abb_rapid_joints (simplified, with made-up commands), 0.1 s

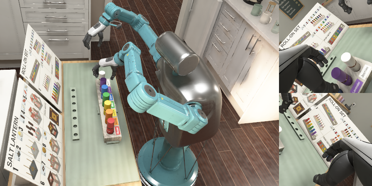R joints 138 77 -85 110 98 -80 16, 517 -346 180, 7 3 -100, 94 34 7, 50, tips 15 14 125, 21 79 125, 4 79 126. L joints 138 3 -86 99 80 -82 80, 484 -107 159, 7 -3 -100, -93 35 -8, 61, tips 15 -9 124, 21 -85 126, 4 -85 126. Torso joints 135. Base. Camera 642 880 996, -25 -69 -68, -97 22 13
T_ROB_R: MoveAbsJ [138.1,76.9,-85.0,109.8,98.1,-80.3,16.3], v10, fine, tool0;
T_ROB_R: g_MoveTo 49.9;
T_ROB_R: Set_thumb [14.6,14.1,124.5];
T_ROB_R: Set_index [21.1,78.9,125.4];
T_ROB_R: Set_middle [4.3,79.0,125.5];
T_ROB_L: MoveAbsJ [138.3,3.2,-85.8,98.9,80.5,-81.6,79.7], v10, fine, tool0;
T_ROB_L: g_MoveTo 60.5;
T_ROB_L: Set_thumb [14.8,-9.1,124.4];
T_ROB_L: Set_index [21.0,-84.7,125.9];
T_ROB_L: Set_middle [4.3,-84.5,125.6];
Set_torso [135.0];
Set_base [0.0,0.0,0.0];

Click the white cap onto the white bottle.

T_ROB_R: MoveAbsJ [138.0,76.9,-85.1,109.8,98.0,-80.2,16.3], v10, fine, tool0;
T_ROB_R: g_MoveTo 50.1;
T_ROB_R: Set_thumb [14.7,14.6,124.5];
T_ROB_R: Set_index [21.1,79.0,125.4];
T_ROB_L: MoveAbsJ [138.8,13.0,-84.2,107.0,82.8,-82.8,77.8], v400, fine, tool0;
T_ROB_L: g_MoveTo 60.9;
T_ROB_L: Set_thumb [14.8,-8.5,124.3];
T_ROB_L: Set_index [21.0,-84.9,125.9];
T_ROB_L: Set_middle [4.3,-84.7,125.6];
Set_base [-0.1,-0.2,0.0];
